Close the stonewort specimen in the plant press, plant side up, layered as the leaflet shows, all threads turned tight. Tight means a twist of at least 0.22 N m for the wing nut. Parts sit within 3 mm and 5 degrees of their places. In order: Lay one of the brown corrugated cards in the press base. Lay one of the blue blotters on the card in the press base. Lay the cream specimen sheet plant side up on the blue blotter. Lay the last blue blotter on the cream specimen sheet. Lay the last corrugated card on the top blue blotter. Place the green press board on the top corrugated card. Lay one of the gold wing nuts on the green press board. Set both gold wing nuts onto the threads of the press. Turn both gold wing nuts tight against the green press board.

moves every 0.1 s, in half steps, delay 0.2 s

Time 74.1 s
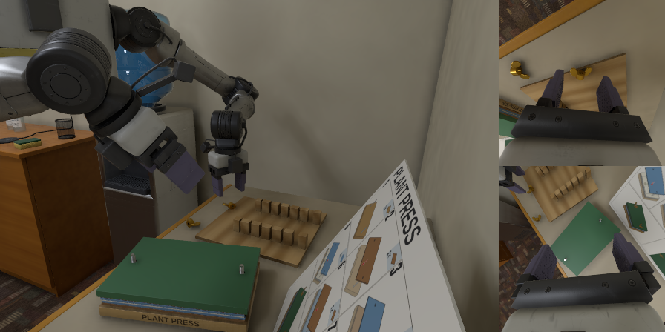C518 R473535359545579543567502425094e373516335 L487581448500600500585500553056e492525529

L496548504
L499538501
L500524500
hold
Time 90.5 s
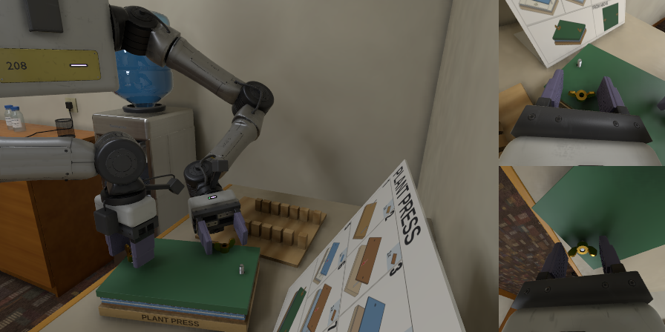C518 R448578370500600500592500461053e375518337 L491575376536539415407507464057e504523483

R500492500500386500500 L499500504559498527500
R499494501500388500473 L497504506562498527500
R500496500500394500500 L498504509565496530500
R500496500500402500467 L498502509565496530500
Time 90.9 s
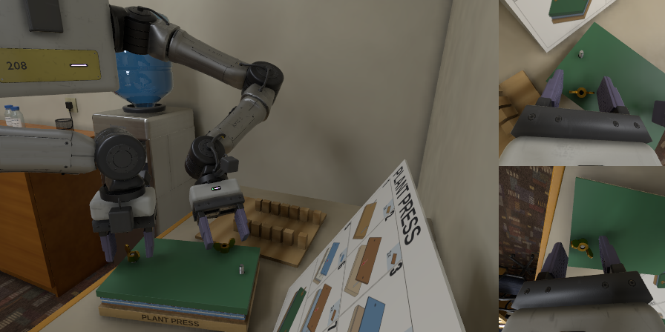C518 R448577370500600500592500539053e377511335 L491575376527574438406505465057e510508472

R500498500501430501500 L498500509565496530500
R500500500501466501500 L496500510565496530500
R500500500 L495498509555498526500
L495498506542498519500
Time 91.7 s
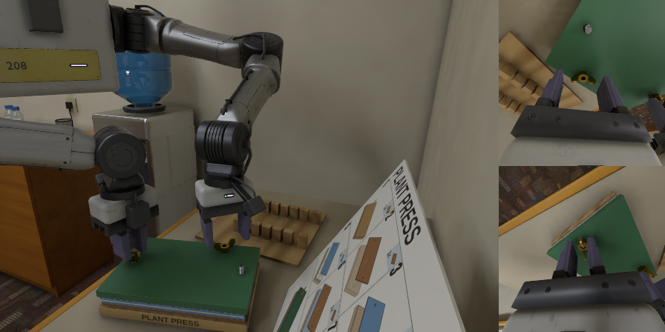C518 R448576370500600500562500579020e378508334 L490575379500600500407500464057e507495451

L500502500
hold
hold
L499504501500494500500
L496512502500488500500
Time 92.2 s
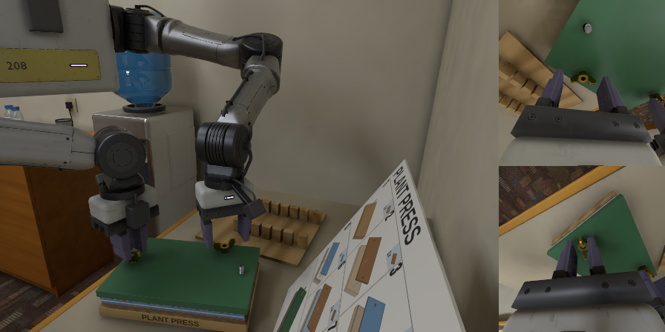C518 R448576370500600500562500579020e378508334 L490576379500600500407500465057e507495450

L496518502500488500500
L497520500500492500460
L499516499500498500460e495502490
L500508500500500500460e498498496
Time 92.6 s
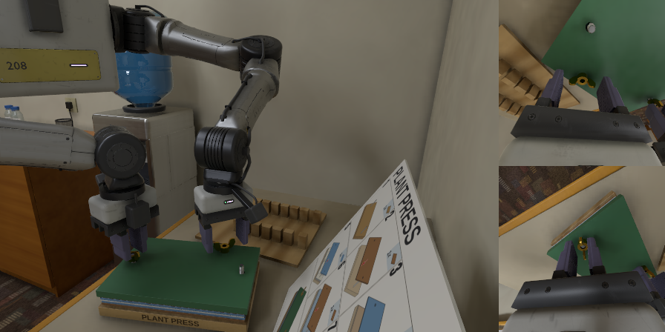C518 R448576370500600500562500579020e378508334 L489579379500600500409500458057e506497450

hold
hold
L500500500500500500460
L499500499500500500460
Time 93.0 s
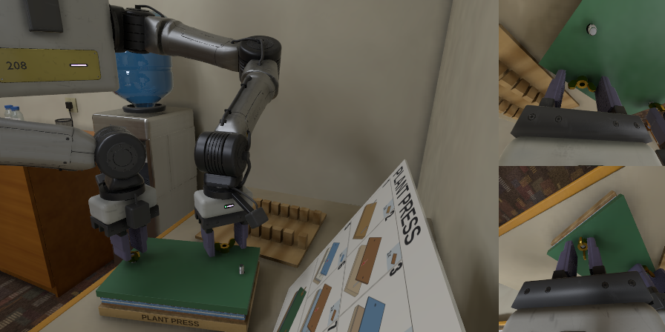C518 R448576370500600500562500579020e378508334 L489580379500600500409500458043e506497450

L499500499500500500490
L500500500500500500490
L500494500500496500490
L503482497500488500500
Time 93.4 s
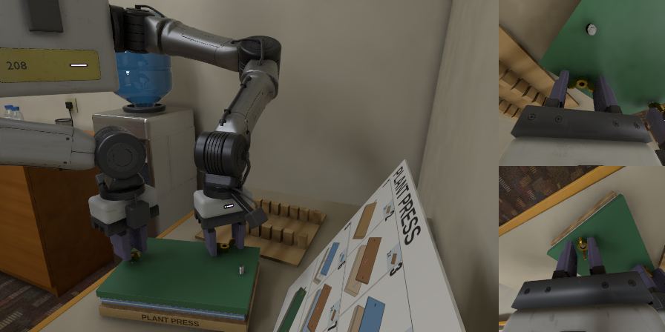C518 R448576370500600500562500579020e378508334 L489580379500600500409500458043e506497449

L505472491500470500500
L509468484500448500500
L510470477500424500500
L511476473499408499500e493492480
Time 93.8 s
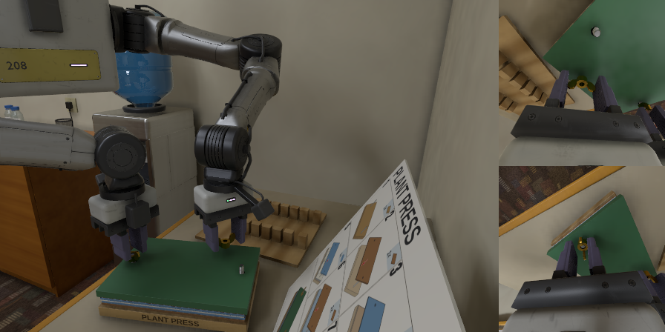C518 R448576370500600500562500579020e378508334 L490575377500600500420500440043e507495449

L513482471499400499500e492494479
L516486471499396499500e491500481
L513492471500396500500e488508478
L513494471500396500500e488506478
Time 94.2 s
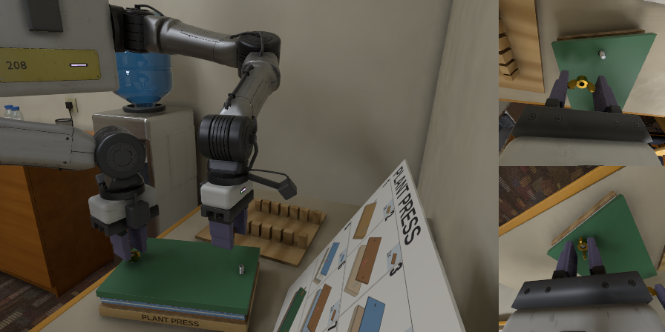C518 R448576370500600500562500579020e378508334 L493571371500600500477500403043e505494446

L513496471499396499500e488506478
L514496470499400499500e486506479
L513500474499414499500e486506479
L509502481500432500500e488508484
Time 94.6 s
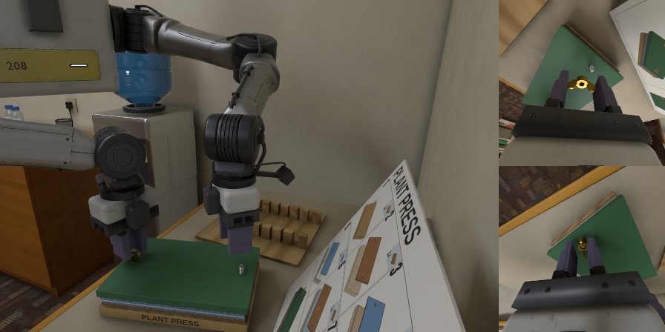C518 R448576370500600500562500579020e378508334 L496570365500600500549500413043e502496441

L505504488500456500500e492504490
L501506496500480500500
L501504499500494500500
hold
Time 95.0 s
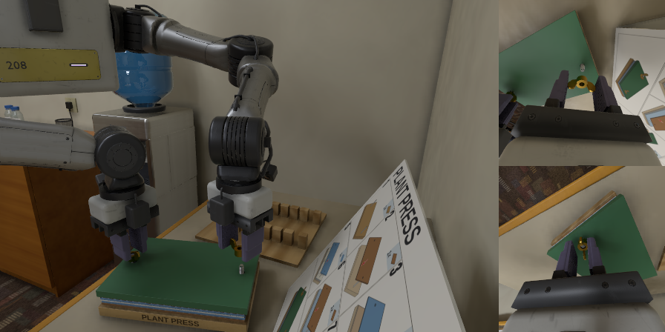C518 R448576370500600500562500579020e378508334 L497571362500600500576500435043e500497439

hold
L499502501
L500512503
L503522506
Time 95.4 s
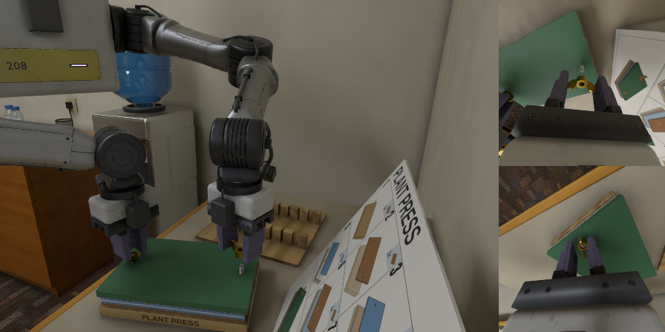C518 R448576370500600500562500579020e378508334 L497571362500600500576500435043e500497439

L504524504
L501518501
L501514499
L500516500
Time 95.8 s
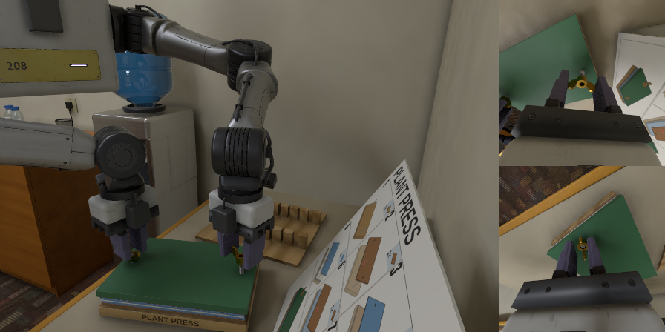C518 R448576370500600500562500579020e378508334 L497575363500600500576500435043e500499439

L500516500
L500512500
L500506500
hold
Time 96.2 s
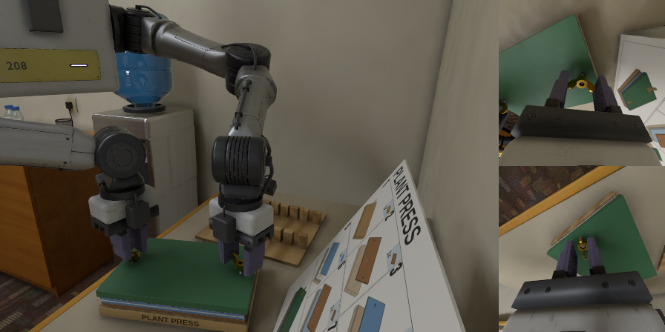C518 R448576370500600500562500579020e378508334 L497578363500600500576500435043e499501438

hold
L500500500
L500500500500500500511
hold
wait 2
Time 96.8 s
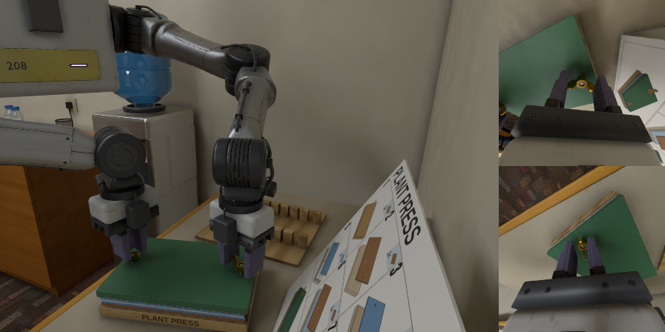C518 R448576370500600500562500579020e378508334 L497579363500600501576501435044e499501438

hold
hold
L500500500499494499500
L501496499499462499500
L500494497500424500500e499498499
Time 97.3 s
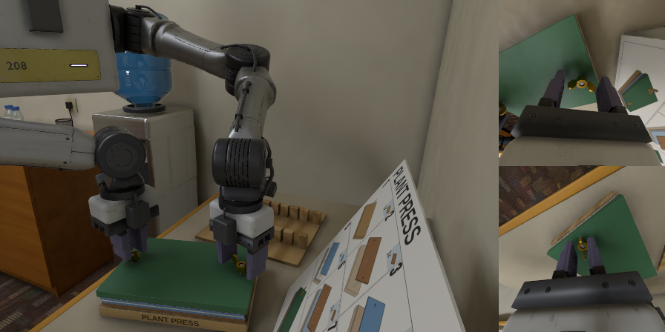C518 R448576370500600500562500579020e378508334 L497579363500600500577500436054e499501438

L500492497500398500500
L499492499500384500500
L500494500499378499500e501502501
L501496501499378499473
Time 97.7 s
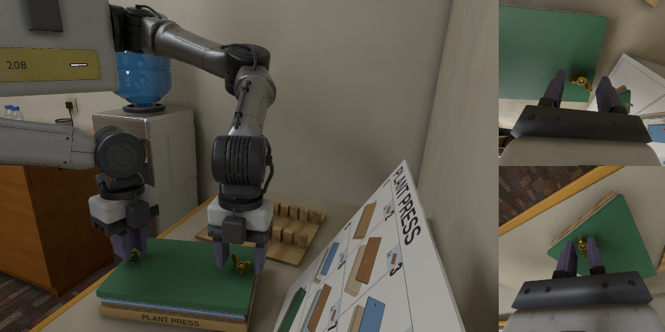C518 R448576370500600500562500579020e378508334 L497577363500600501600500497054e499502439

L501496501499388499500e503498503
L500498500499404501467
L500498500499442501500
L500500500500476500500
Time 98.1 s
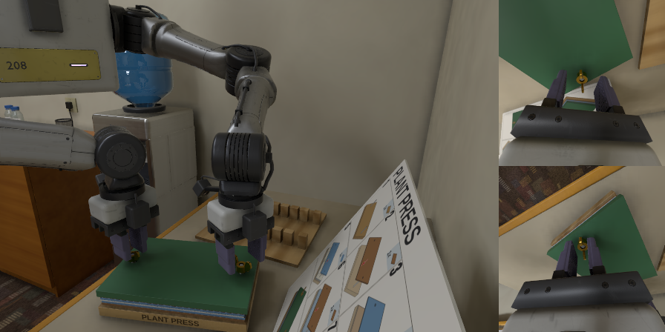C518 R448576370500600500562500579020e378508334 L497576363500600500572500569039e499502439

hold
hold
hold
R500500500500508500500 L500500500500510500500
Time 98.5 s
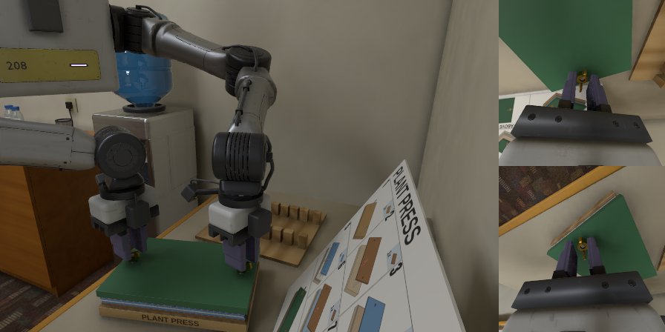C518 R448576370500600500562500579020e378508334 L497576363500600500565500576021e499502439

R500500500500550500500 L500500500500550500500
R500502500500594500500 L500500500500596500500e501492499
R500502500500620500500 L499500501501620501500
R500500500500624500500e486536509 L500500500501624501500
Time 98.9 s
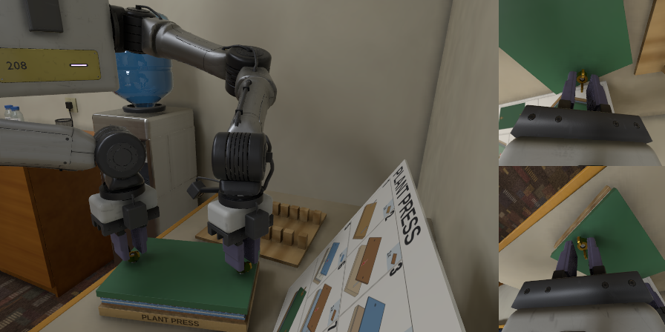C518 R448576370500600500584500554020e377510335 L497576363500600500586500550021e499502439

R499500499500626500500 L500500500500626500497
R497502500499626501500 L500500500500626500496e501492499
R497502500499624501500 L500500500500626500509
R499500501500624500500 L500500500500626500500
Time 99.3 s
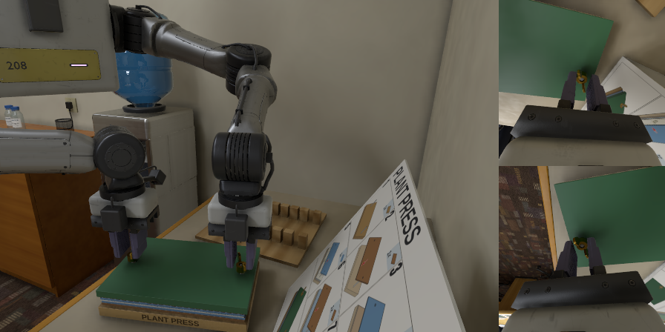C518 R448576370500600500595500468021e375517337 L497576363500600500593500464021e499501439

R500500500500626500500 L501500501500624500500e501496496
R500500500500626500500 L500500500501624499500
R500500500500626500500 L501500499501626499500
R500500500499624499497 L501500499501626501500e498496496
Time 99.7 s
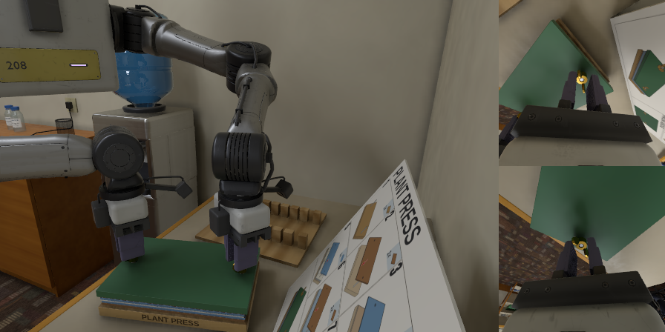C518 R448576370500600500534500406021e373523340 L497576363500600500531500405020e499500438

R501500499499624499500 L501500499501626501500
R501500499500626500500 L501498499500626500500
R501500499500626500500e493542531 L501498499500626500500e501494499
R501500499500610500500 L501498499500608500500
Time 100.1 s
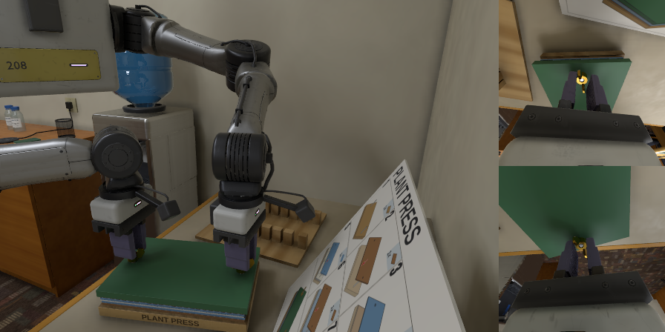C518 R448576370500600500448500414018e371531344 L497576363500600500444500417020e499499438

R501492499500526500500 L501492499500526500500
R500486497499434501500 L500484500500436500500e504492504
R500484497499384501503 L500484497499386499500e504490501
R500492500500374500500 L501490499499374499500e503496503
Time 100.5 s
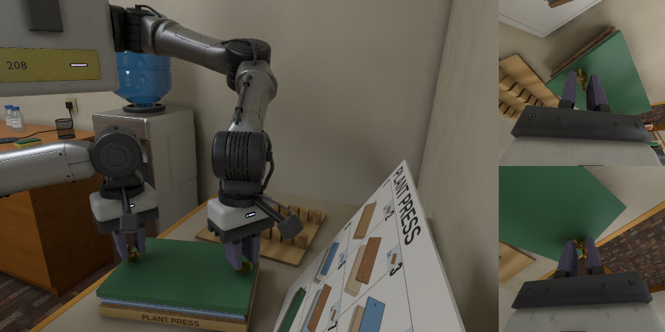C518 R448575370500600500430500428018e370533345 L497575363500600500427500432020e500498438

R500496503500376500500 L500498503500374500500e500504503
R499500501500376500500 L499500501500374500500
R500500500501376501500 L500502500500374500500e499504499
R500500497501374501500 L499502499499374499500
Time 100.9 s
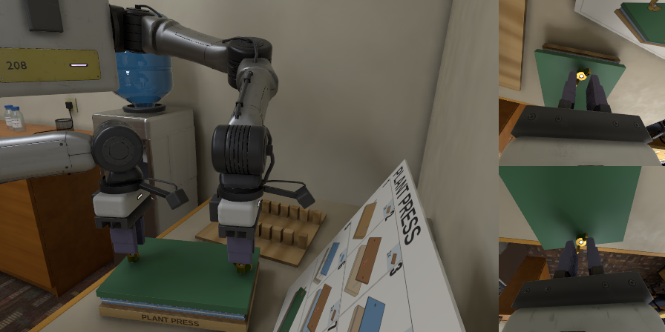C518 R448574370500600499512499401021e372524340 L498574363500600500508500400020e500498439

R500498500500374500500 L500498500499376499500
R500500500500374500500 L500500500499376499500e500502503
R500500500501376501500 L500500500499374499500
R500500500501376501500 L500500500500374500500e499502499
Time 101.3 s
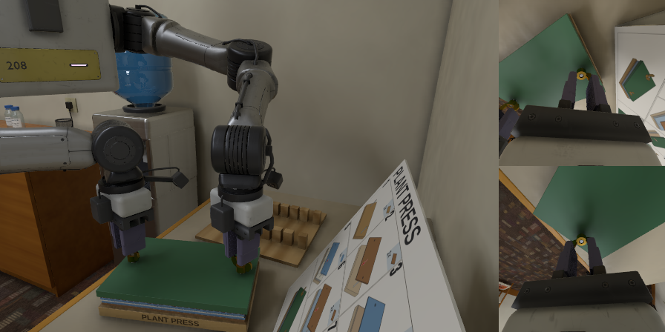C518 R448574370500600499585500448021e374517336 L498574363500600500583500444020e500499439

R500500500500374500500 L500500500499374501500
R501500501500374500500 L500502500497376500500
R500504500500376500500 L499506501499376499500e500504503
R500510500501392501500 L500510500500392500500
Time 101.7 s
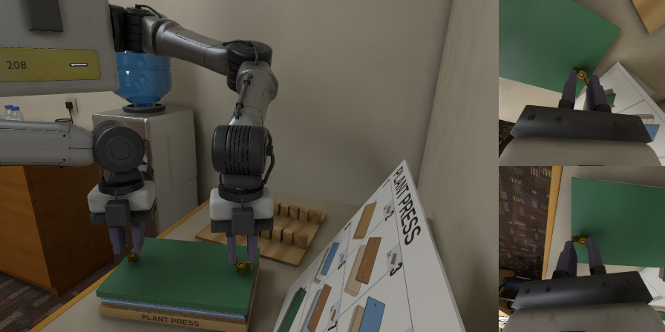C518 R448574370500600499594500534021e377510335 L498574363500600500595500530020e500500440

R499514499500474500500 L501512499500474500500
R500512500500564500500 L500512500500564500500
R499508501500614500500e486538509 L499508501500614500500e498496496
R500504500500626500500 L499504501501624501500e500492494
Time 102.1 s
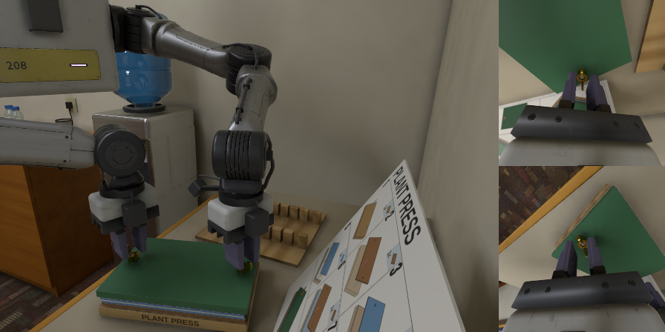C518 R448576370500600500584500554021e377510335 L498576363500600500586500550020e499501439

R499502499500626500500 L500502500501626501500
R499500499500626500500 L500500500500626500500
R500500500500626500500 L500500500500626500500e500496497
R499500501500626500500 L501500501501626499500
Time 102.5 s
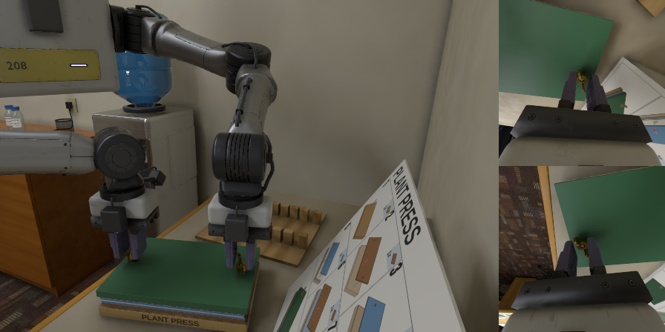C518 R448576370500600500595500468021e375517337 L497577363500600500593500464020e499501439

R499500501500624500500 L501500501501626499500
R499500501500624500497 L501500501501624501500e500496497
R501500501500626500500 L501500499501624501500
R501500501500626500496 L501500499500626500500
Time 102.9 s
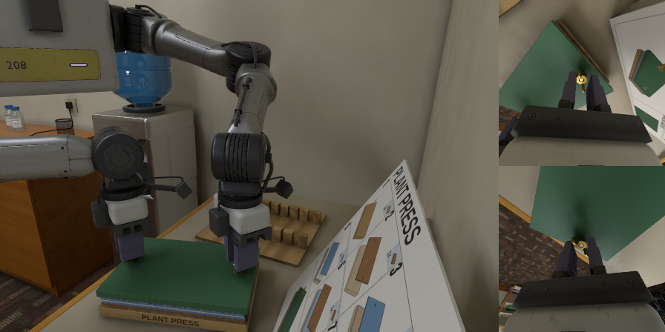C518 R448576370500600500535500406021e372524340 L497577363500600500530500405020e499500438

R503500500499624499500 L501500499500626500500e501492499
R501500499499624499500 L501500499500626500500
R501500499500626500500 L501498499500626500500
R501500499500618500500 L499498499500618500500
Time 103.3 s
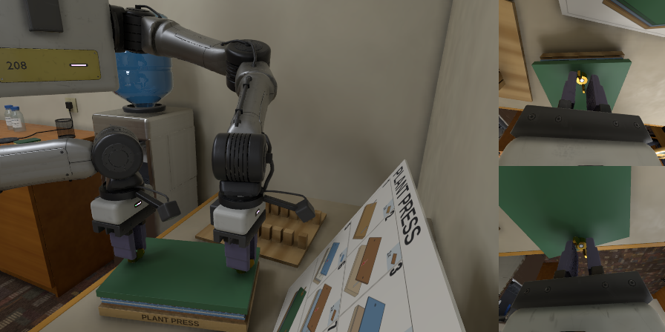C518 R448577370500600500448500414017e371531344 L498577363500600500444500417020e499499438

R500500497500576500503e495526523 L500500500501576501500e500494497
R499500499500530500500 L500500500501530501500
hold
R500500500
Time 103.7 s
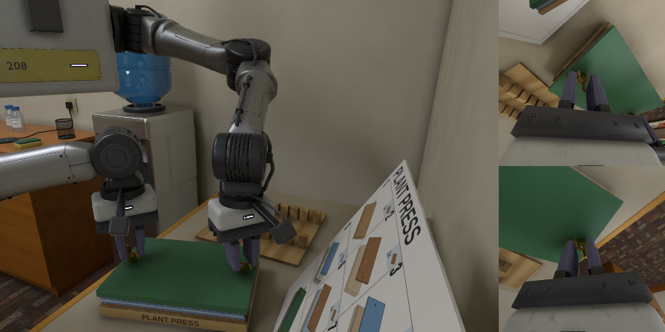C518 R448576370500600500410500456020e369537348 L498577363500600500409500460020e499498437

hold
hold
R500492500500450500500 L500492500499450499500
R500484500500400500500 L500484500499400499500
R501484499500376500500 L500484500499376499500e504494501
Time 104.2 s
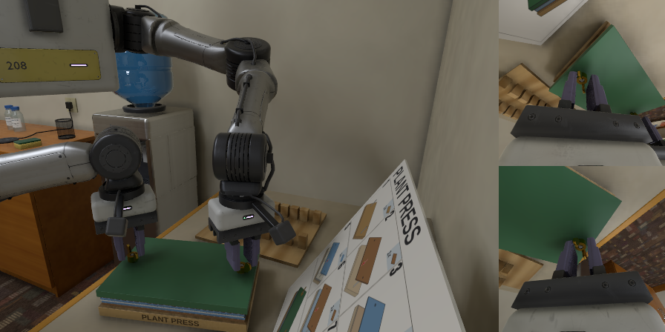C518 R448576370500600500416500445020e370535347 L497576363500600500414500449020e499498438

R501492499500376500500 L500492500500376500500e501496501
R499498501500376500500 L500498500500374500500
R499500501500374500500 L500500500500374500500
R500500500500374500500 L500500500499374499500e500500500
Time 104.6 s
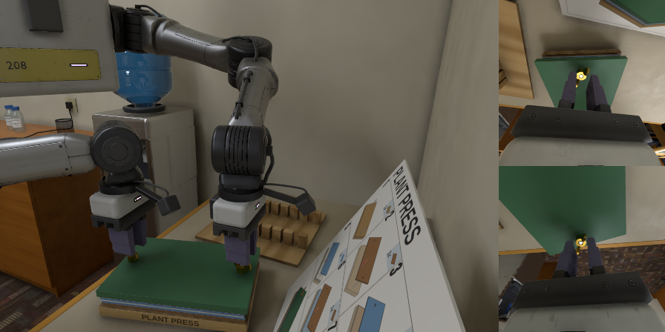C518 R448574370500600500490500401020e372526341 L498574363500600500486500401020e500498438

R501500499500376500500 L500500500499376499500
R500500500500376500500 L500500500499376499500
R500500500500374500500 L499500501500374500500e500504500
R500500500501374501500 L500500500500374500500
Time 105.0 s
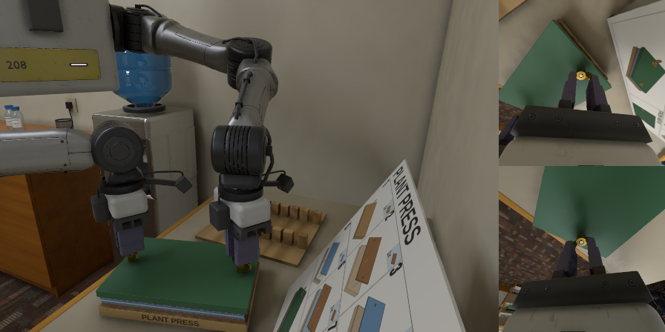C518 R448574370500600500571500430020e374519337 L497574363500600500568500427020e500498439

R500498500500376500500 L501498499499374499500
R500498500500376500500 L500500500499376499500e500502503
R500500500500374500500 L499502501497376500500
R500506500500374500500e508482497 L500506500499374501500
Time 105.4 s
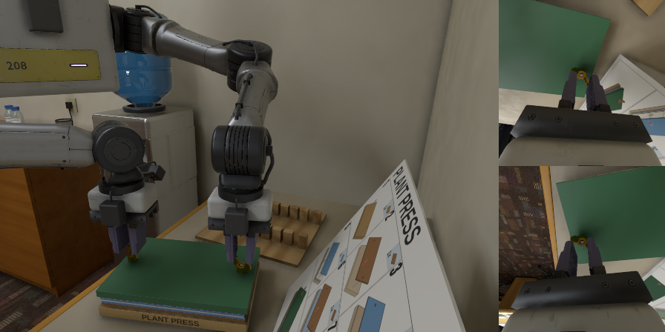C518 R448574370500600500599500512020e376512335 L498574363501600500600499508020e500499439

R500510500500392500500 L500510500500390500500
R500514500499474501500 L500514500500474500500e497502497
R500512500500566500500 L500514500500566500500
R500508500500616500500 L503506500500614500500
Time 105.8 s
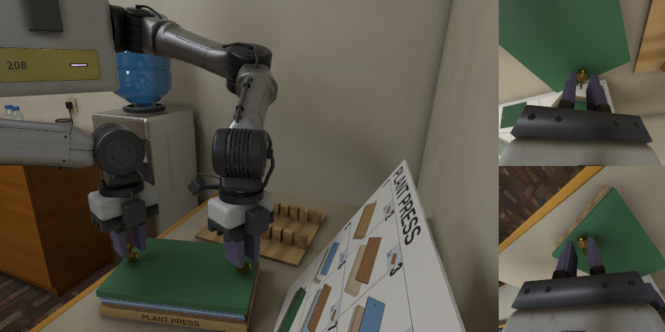C518 R448576370500600500573500568020e377509335 L497576363500600500576500565020e499501439

R500502500500624500500 L500502500501624501500
R500500500500624500500 L499500501501626501500e500494497
R499502499500626500500 L500500500500626500500
R499502499500626500500 L500500500500626500500
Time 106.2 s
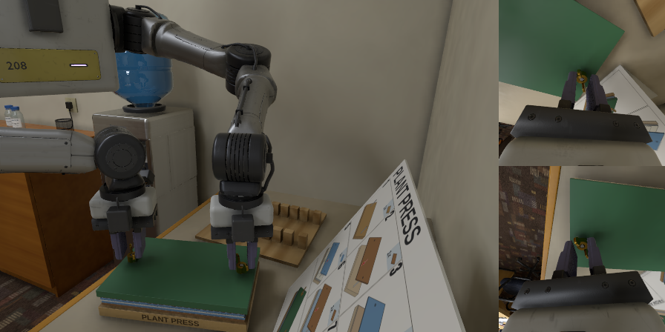C518 R448577370500600500600500490021e375516336 L497577363500600500599500486020e499501439

R499502501500626500500 L501500501501626499500e501492499
R499500501500626500500 L501500501501626499500
R500500503500624500497 L503500500500626500500
R501500501500624500496 L500500500501624501500e498498496
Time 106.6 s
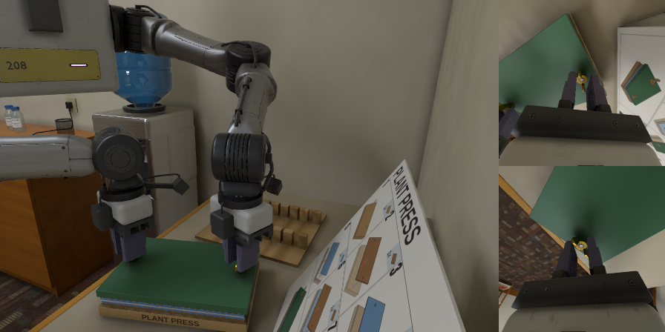C518 R448577369500600500554500416021e373522339 L497577363500600500550500414020e499499438

R501500501500626500509 L501500499501624501500
R501500499499626499500e490542526 L501500499500626500500
R501500499499626499500 L501500499500626500500
R501500499500624500500 L500500500500626500500e501492496
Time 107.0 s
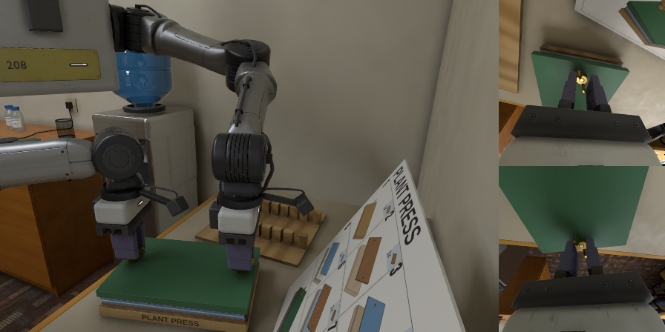C518 R448577370500600500468500405017e371530343 L498577363500600500464500407020e499499438

R501498499500608500500 L500498500501610501500
R501492499500526500500 L500490500500526500500
R499486499500436500500 L500484500500434500500
R500486500500384500500 L501486499499386499500e504490504
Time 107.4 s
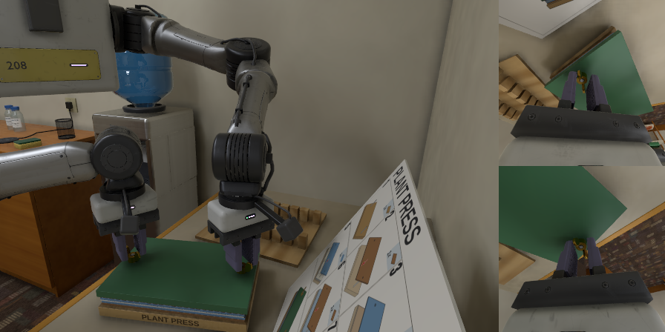C518 R448576370500600500419500442020e370535347 L497576363500600500416500446020e499498438

R500490500500374500500 L501492499499376499500
R500496500500374500500 L500496500500374500500
R500498500500376500500 L499500501500374500500e499504501
R500500500500376500500 L500502500500374500500
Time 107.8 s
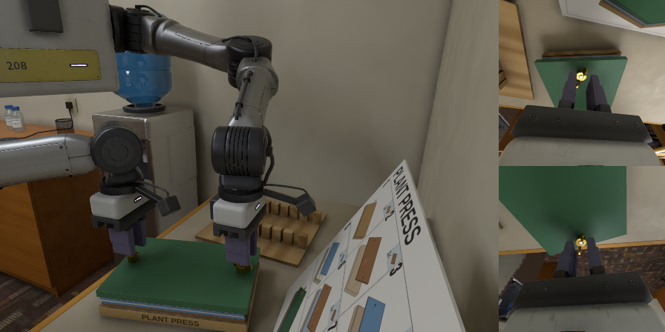C518 R448574370500600500491500400020e372527341 L498574363500600500486500401020e500497438

R500500500500374500500 L500500500499374499500
R499500499500374500500e508472485 L500500500499374499500e501502501
R500500500501376501500 L500500500499376499500
R500500500501376501500 L499500499500376500500e499500499
